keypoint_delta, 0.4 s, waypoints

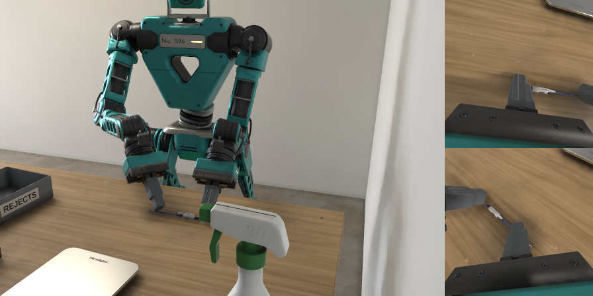R -145 454 917, 39 70 -60, -84 -1 -54, 0. L -33 459 881, -22 72 -66, -95 0 31, 0. Camera 481, 0 33 95, 100 -1 0

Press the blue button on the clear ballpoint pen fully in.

R500509501500502502500502502 L489502504498500500498500500
